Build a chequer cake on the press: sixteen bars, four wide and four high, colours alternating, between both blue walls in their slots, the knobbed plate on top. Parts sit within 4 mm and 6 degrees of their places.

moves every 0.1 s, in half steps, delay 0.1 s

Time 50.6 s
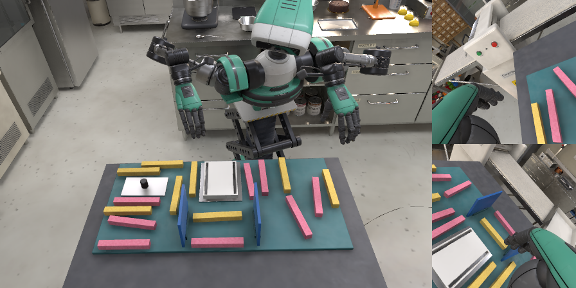C541 R479673470501600500532500405096t515488623i521606624m504606625r487607622l472604602e441654566 L589672453500600500467500594096t515512623i521394624m504394625r487393622l472396602e643655527

hold
B498498505
B493492517
B486484532
B480476546
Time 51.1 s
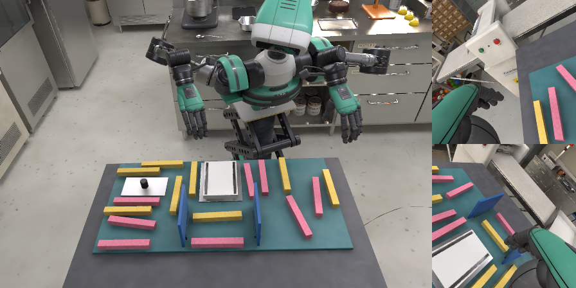C541 R482673467500600500537500407096t515488623i521606624m504606625r487607622l472604602e438654562 L592673456499600501462499592096t515512623i521394624m504394625r487393622l472396602e641656533

B476471557
B473467564
B473466567
B474467565
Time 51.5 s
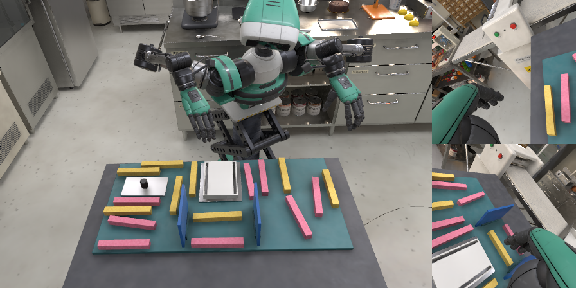C541 R487673463501600500551500414096t515488623i521606624m504606625r487607622l472604602e430654551 L597672470500600500448500585096t515512623i521394624m504394625r487393622l472396602e635655550

R501500498 L501500498 B476471558
B480476547
B486484533
B493492517
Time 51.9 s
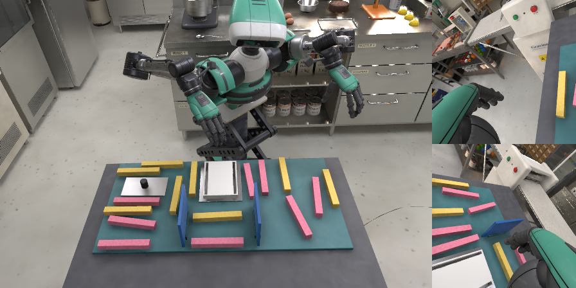C541 R493673458501600500565500424096t515488623i521606624m504606625r487607622l472604602e422654533 L600672483500600500434500575096t515512623i521394624m504394625r487393622l472396602e624655572

hold
hold
hold
hold
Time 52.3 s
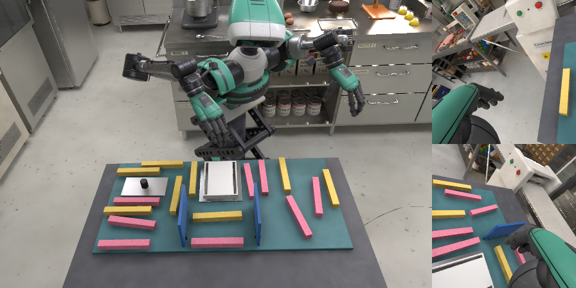C541 R495673458500600500566500425096t515488623i521606624m504606625r487607622l472604602e422654532 L602673484499600500433499575096t515512623i521394624m504394625r487393622l472396602e623655573

hold
hold
Ri501500500r500487501l500497502
Ri502500500m501500500r500460494l502476507
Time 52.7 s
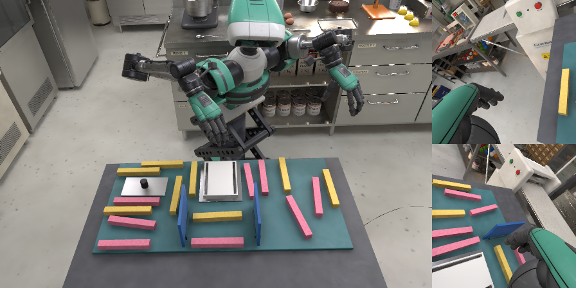C541 R494673458501600500566500425096t515488623i521606624m504606625r487604622l472604602e422654532 L602672484500600500434500575096t515512623i521394624m504394625r487393622l472396602e623655573

Rm502500500r502439468l506444494
Ri502500500m502500500r503448451l507438465
Rr502474452l505460454
Rr501494473l502489463
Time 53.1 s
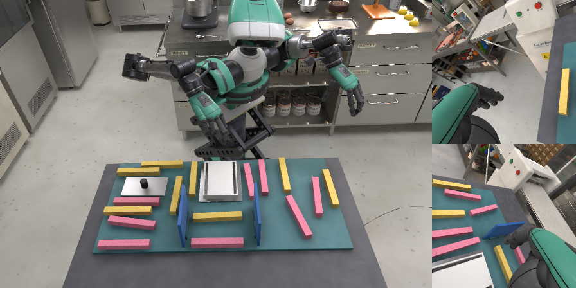C541 R494673458501600500566500425096t515488623i524605624m506606625r490540577l479538576e422654532 L601672484500600500434500575096t515512623i521394624m504394625r487393622l472396602e623655573

Rl500500487
Rt500501500i500497501m500499500r500500497l500501494
R514506496500496500500t500506501i500490501m500493500 L505500516
R533516490499492497500t500511501i500485501m500488500 L512500538
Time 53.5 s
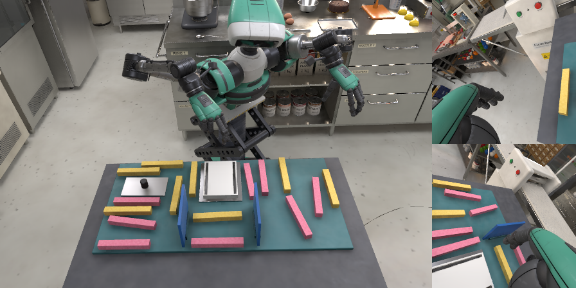C541 R495674458501600500567500425096t515490623i524602625m506605625r490540566l478539560e422654531 L602672485500600500434500575096t515512623i521394624m504394625r487393622l472396602e624656574

R556526483497486497500t500515501i500488500m500488500 L520500564
R575534479495482496500t500513501i500490500m500488500 L528500586
R585540474494480494500t500512500i500489500m500488500 L532498598e547498586
R589542474494480494500t500513500i500489500m500488500 L533500602e541496595
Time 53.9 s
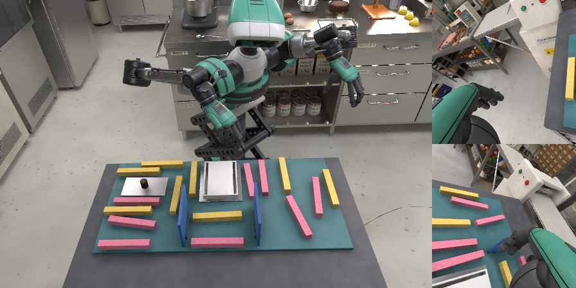C541 R508680454503600498574497433070t515504625i524588626m506591625r490540566l478539560e424655523 L606673499500600500434500575096t515512623i521394624m504394625r487393622l472396602e631657583

R588542473494480494500t500511500i500489500m500488500 L530498603e535502595
R588544473494478492500t500511500i500488500m500488500 L531500601e530514591
R578536476496480492500t500509500i500495500m500488500 L526498589
R564530480498486495500t500508500i500495500m500495500e533544435 L521500573
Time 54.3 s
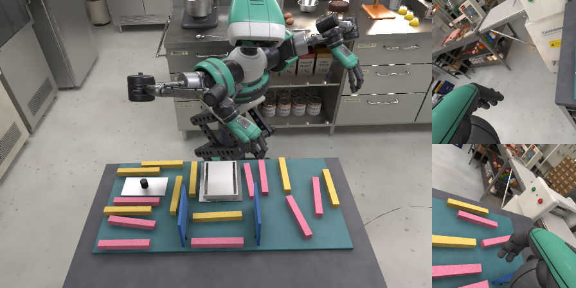C541 R527689448508600496583491446042t515518625i524573626m506576625r490540566l478539560e430660506 L613673521500600499433500575096t515512623i521394624m504394625r487393622l472396602e639658603

R555524481495488496500t500503500m500496500e532546443 L519498562
R549524481496488494500e528540455 L518498559
R544522481498490495500t501507498i499494499m500494499r500500499l501500499e524500474 L517498556
R543522485498490495500t500501500i500499500m500499500r501500500l501500500e525460488 L515500554
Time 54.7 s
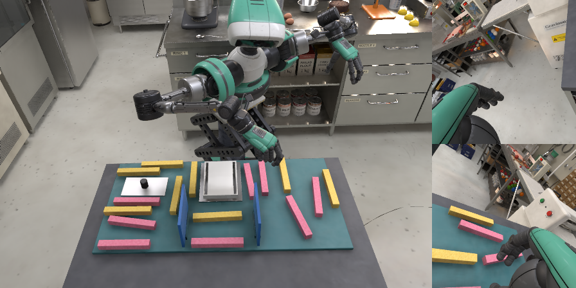C541 R539695444511599495588487454033t515522625i524570626m506570625r490540566l478539560e437670493 L617672535500600500434500575096t515512623i521394624m504394625r487393622l472396602e642661617

R547520487498488495500e529452489 L516500552
R555524483498486495500 L519500562
R570534475498484493500r499500500 L525498581
R584538472496480492500r499500500 L531500595
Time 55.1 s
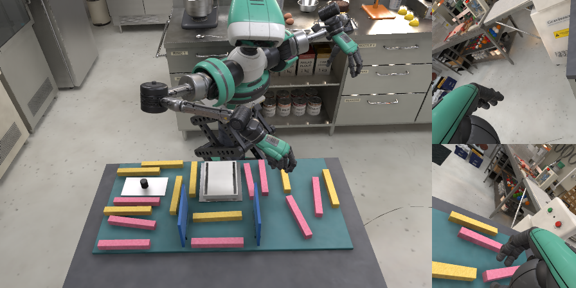C541 R550700440514599495592485463031t515524625i524569626m506569625r491540566l479539559e444660490 L621672548500600500434500575096t515512623i521394624m504394625r487393622l472396602e641665629

R588542471496478492500 L533500602
R588542473497480490500 L531500601
R584544472497482490500 L529498601
R570544475497484490500 L526498591
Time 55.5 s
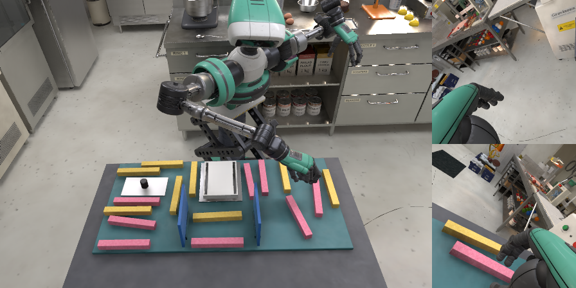C541 R571711433521598496596479480031t515523625i524569626m506569625r490540566l479539559e465657479 L628673572500600500434500575096t515512623i521394624m504394625r487393622l472396602e632674657

R550542483498488493500 L522498571
R529530489499492496500 L514500545
R512514496 L505500521
hold
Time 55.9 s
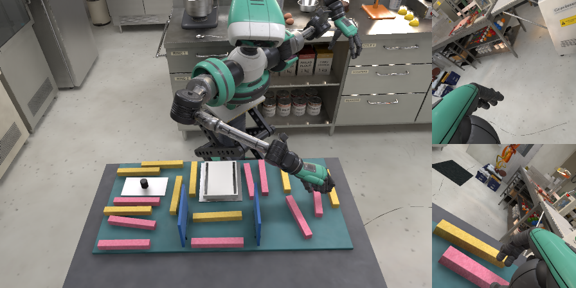C541 R579718431524597497596476486031t515523625i524569626m506569625r490540566l479539559e472661475 L632673583500600500434500575096t515512623i521394624m504394625r487393622l472396602e626678666

hold
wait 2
R500498500
R502498501
hold
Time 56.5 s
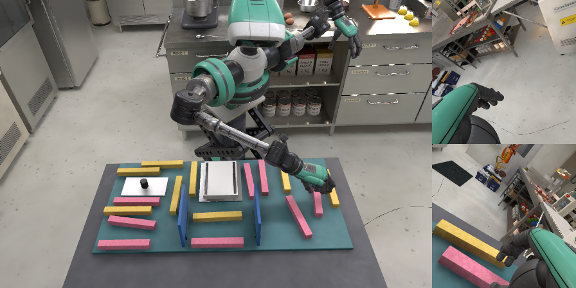C541 R579718431524597497596476486031t515523625i524569626m506569625r490540566l479539559e473661475 L632673583500600500434500575096t515512623i521394624m504394625r487393622l472396602e626678666

hold
hold
R501502509498500499500
R503508516
R502522511
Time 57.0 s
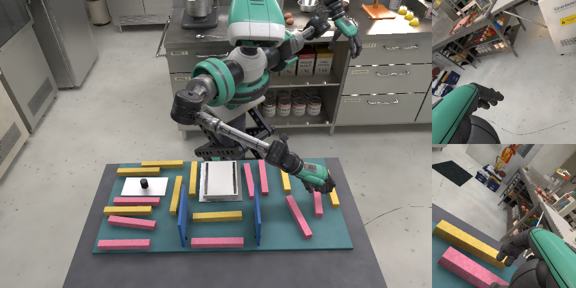C541 R579718432524597497596476486031t515523625i524569626m506569625r490540566l479539559e473661475 L632673583499600500434499575096t515512623i521394624m504394625r487393622l472396602e626678666

R501534503
R500534500
R500524500
R500510500
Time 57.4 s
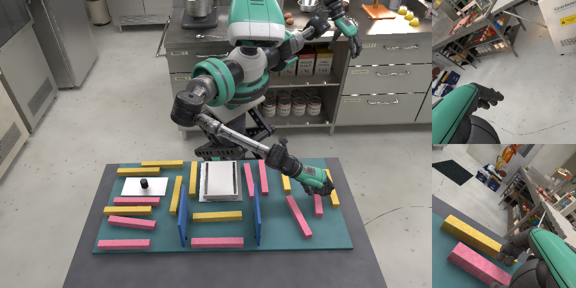C541 R580725433524597496596476486031t515523625i524569626m506569625r490540566l479539559e473663474 L632673583499600500434499575096t515512623i521394624m504394625r487393622l472396602e626678666

hold
hold
R498502499t500506500i500494500m500495500
hold
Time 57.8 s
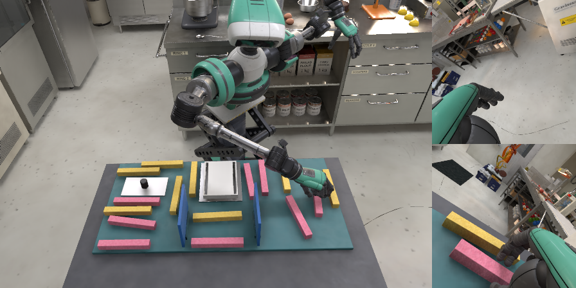C541 R580725433524597496596475486029t515524625i524569626m506569625r490540566l479539559e473664474 L632672583500600500434500575096t515512623i521394624m504394625r487393622l472396602e626678666

R500502500t500506500i500494500m500495500
Rt500505500i500493500m500495500
Rt500500499i500498500m500495500
Rt500503499i500497499m500499499
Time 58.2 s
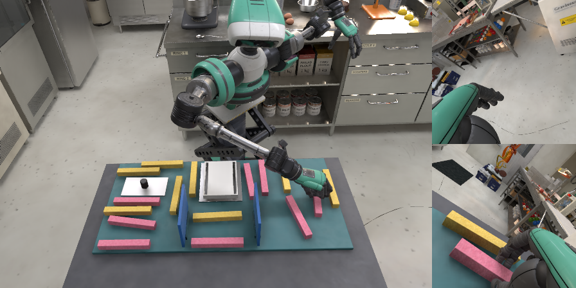C541 R580726433524597496596475486020t515529625i524563626m506564626r490540566l479539559e473664474 L632672583500600500434500575096t515512623i521394624m504394625r487393622l472396602e626678666

Rt501508498i499496498m500498498r500500499l500500499
R499498502t501513497i499495498m500497498r500500497l500500497
R499486502t501513496i499494498m500496498l501500497
R499474502t501512497r500500497
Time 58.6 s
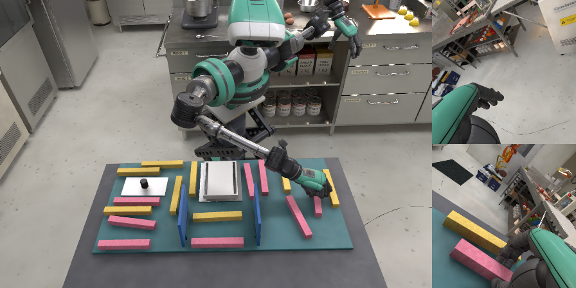C541 R580725433524597496596476486017t515531624i524562625m506563625r490540564l479539557e473663475 L632673583499600500434499575096t515512623i521394624m504394625r487393622l472396602e626678666

R499468510500496506500i499494498m500495498r500500497l501501497
R499466521502492513500
R498474529502490518500r500500497
R497484533502488520500m500496499r500501497l500500498
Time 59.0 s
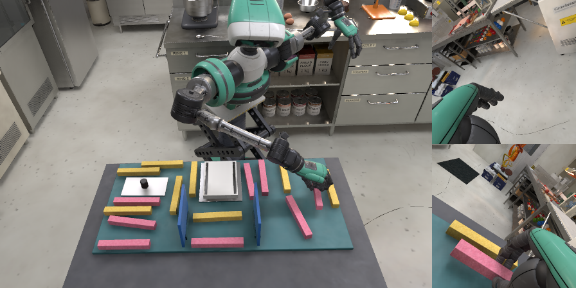C541 R579719437517599498598483491015t515531624i524561625m506562624r490540561l479540554e474658476 L632672583500600500434500575096t515512623i521394624m504394625r487393622l472396602e626678666

R498494529502490518500
R499498523502492513500r500501497l500500498
R498500512
hold
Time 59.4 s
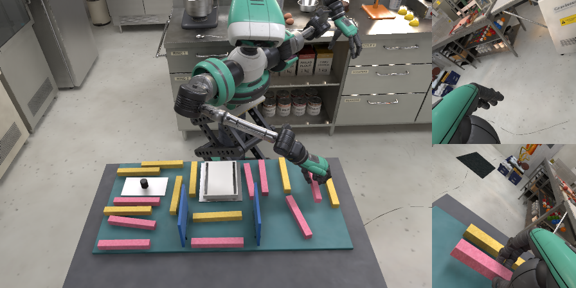C541 R578718442507600500600493496015t515532624i524561625m506562625r490541557l479540552e477655476 L632673583499600500434499575096t515512623i521394624m504394625r487393622l472396602e626678666

Rr500501499l500501499
hold
R500502500
R500518500r499501499l500501499
R499534502498500499500
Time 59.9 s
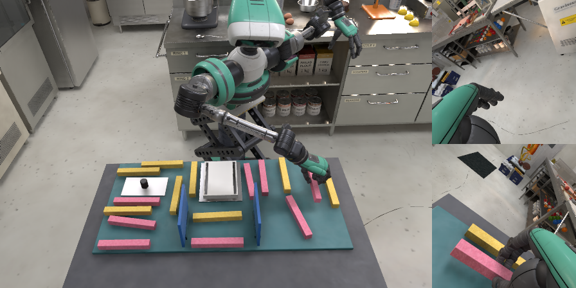C541 R578719442507600500600493496015t515532624i524561625m506562625r490542557l478541551e477656476 L632672583500600500434500575096t515512623i521394624m504394625r487393622l472396602e626678666

R497534501
R498526499
R500514500
hold
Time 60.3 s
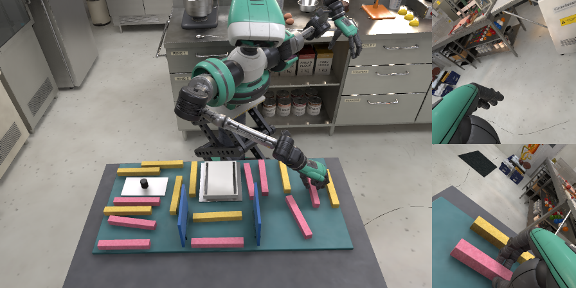C541 R578726442507600499600493496015t515532624i524561625m506562625r490542556l478542551e477658475 L632673583500600500434499575096t515512623i521394624m504394625r487393622l472396602e626678666

R499498502
hold
Rt501508498i499496499m500497499r500501500
R498500499t500503500i500499500m500499500r500501500
Rt500499500i500501500m500501500r500499500
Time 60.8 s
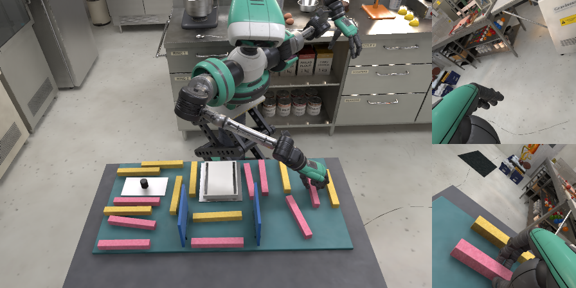C541 R578726442507600499600493497015t515531624i524561625m506562625r490542556l478542551e477658475 L632672583500600500434500575096t515512623i521394624m504394625r487393622l472396602e626678666

Rt500499500i500501500r500499500
Rt500498500i500502500m500502500
R498496499501498498500t500498500i500503500m500503500
R496492501501498492500t500495500i500506500m500506500r500500501l500499501
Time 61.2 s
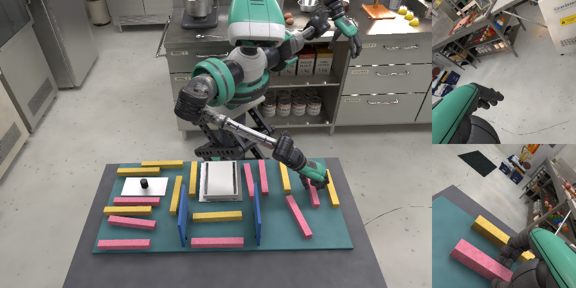C541 R578726442507600499600493496019t515529625i524563625m506563625r490542556l478542551e477658475 L632673583500600500434500575096t515512623i521394624m504394625r487393622l472396602e626678666

R496492501500500481500t500490500i500511500m500511500r500498503l500499503
R498494499499500472500t500485500i500515500m500515500r500499506
R504496499498500468500t500487500i500513500m500513500r500499504l501499506
R513496498500500470500r500500503l501500504
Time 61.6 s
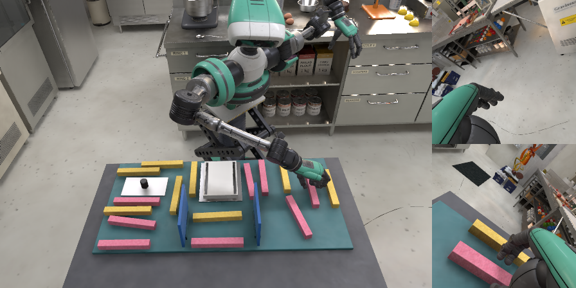C541 R578724442523597499597477497045t515517625i524577625m507577625r490540560l478541553e469665475 L632672583499600500434500575096t515512623i521394624m504394625r487393622l472396602e626678666

R533498497500500483500r500500502l501500502
R550498496500500494500r500500502l500500502
R557500501i500501500r500500502
R551500500499500502500r500500502
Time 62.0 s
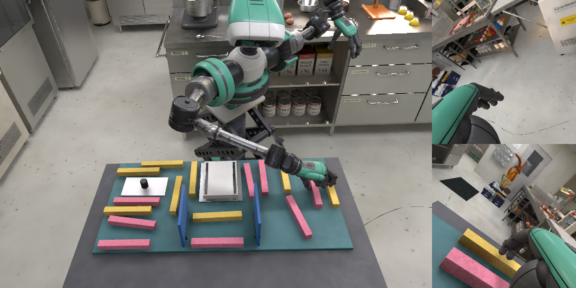C541 R587724441533594499594467497056t515511625i524582625m507582625r490540563l478540557e474667473 L632672583500600500434500575096t515512623i521394624m504394625r487393622l472396602e626678666

R528502499501500511500r500500502l500500501
R506504500500500519500r500500502
R499506502501500528500
R502506501501502534500r500500501l501499501
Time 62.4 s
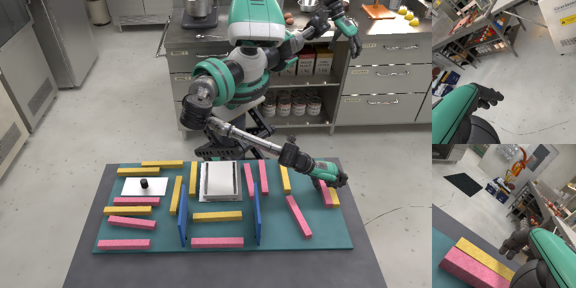C541 R591725441523597499597477498056t515511625i524582625m507582625r490540565l478540559e483662473 L632672583500600500434500575096t515512623i521394624m504394625r487393622l472396602e626678666

R504504499499502534500
R504504499499500527500e545486505
R502502501500500517500
hold
